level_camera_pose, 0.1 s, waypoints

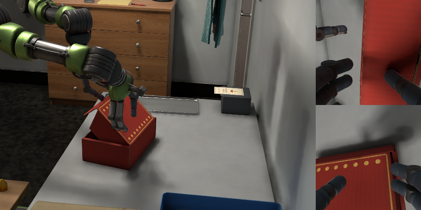R -71 557 1220, 16 97 18, -43 23 -87, 56, tips 0 -37 145, 12 36 147, -12 36 147. L -145 514 1336, 63 74 -23, -70 67 26, 40, tips 0 29 146, 12 -28 147, -12 -27 147. Camera 1486, 1 38 92, 100 -3 0
R482639555516597518457523413056t500500500i500500500m500500500 L464629584563574477430567526040t500500500i500500500m500500500

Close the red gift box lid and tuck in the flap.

R495645559523597497479502402056t500501500 L464629584563574477431567526040t500501500
